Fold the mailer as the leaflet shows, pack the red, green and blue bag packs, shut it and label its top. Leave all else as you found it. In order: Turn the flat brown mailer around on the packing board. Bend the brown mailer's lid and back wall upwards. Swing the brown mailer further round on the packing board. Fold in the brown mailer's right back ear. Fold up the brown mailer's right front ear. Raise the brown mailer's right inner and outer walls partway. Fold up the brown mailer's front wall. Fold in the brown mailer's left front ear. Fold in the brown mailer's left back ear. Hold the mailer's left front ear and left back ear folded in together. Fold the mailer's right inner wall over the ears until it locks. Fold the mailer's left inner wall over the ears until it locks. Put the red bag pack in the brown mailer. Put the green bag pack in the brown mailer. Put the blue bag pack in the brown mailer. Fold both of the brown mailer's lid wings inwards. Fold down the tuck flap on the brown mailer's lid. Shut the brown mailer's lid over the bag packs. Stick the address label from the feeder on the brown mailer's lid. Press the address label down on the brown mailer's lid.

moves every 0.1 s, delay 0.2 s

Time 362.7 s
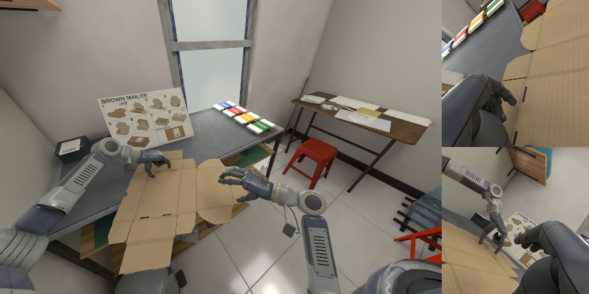C538 R510612328439574528432433530092t515493625i521599626m504601626r487602622l472601604e564636246 L432624367508599507425511435041t515492624i515415626m506456574r490460566l479461560e390589274

R498514503497500492500
R500505501499500497500
hold
hold
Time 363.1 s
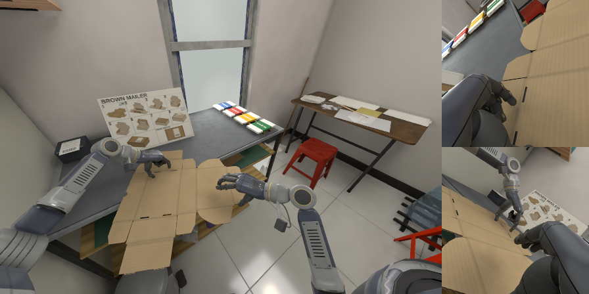C538 R509617329447581524426441533092t515493624i521599626m504601626r487602622l472601604e569635249 L433624367508599507425511435041t515492624i515415626m506456574r490460566l479461560e390589274

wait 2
R500500499
hold
R499500499
hold
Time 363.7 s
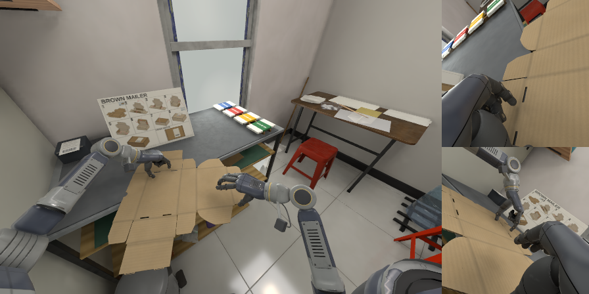C538 R509617329446581524426441533092t515493625i521599626m504601626r487602622l472601604e569635249 L433624367508599507425511435041t515492624i515415626m506456574r490460566l479461560e390589274

hold
R500501499
R500508497499500498500 Lt503500501
R500516496499500497500
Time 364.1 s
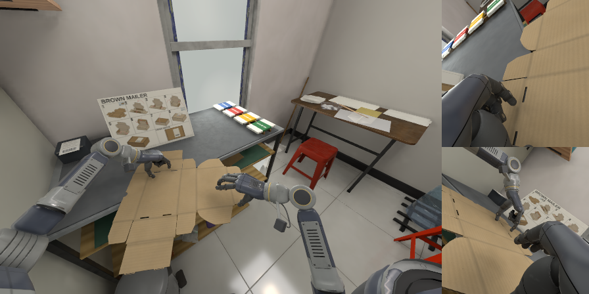C538 R509617329446581524426441533092t515493625i521599626m504601626r487602622l472601604e568635249 L433624367508599507425511435041t515492624i515415626m506456574r490460566l479461560e390589274

R499518498499500497500
R500517503
R502510512500500500500 Lt503500500
R505502521
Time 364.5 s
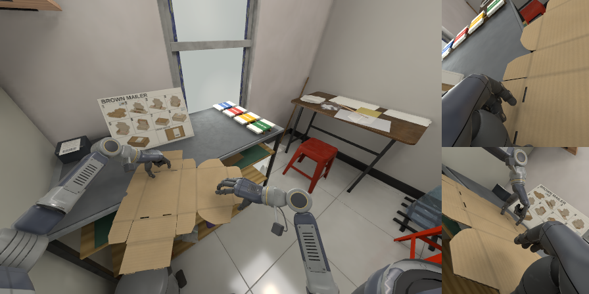C538 R509624329449583523424445534092t515493624i521599626m504601626r487602622l472601604e564636246 L433624367508599507425511435041t515491625i515415626m506456574r490460566l479461560e390589274

R509497529500501500500
R511495536500503500500e535485532
R509494540 Lt503501500
R507495541501502500500
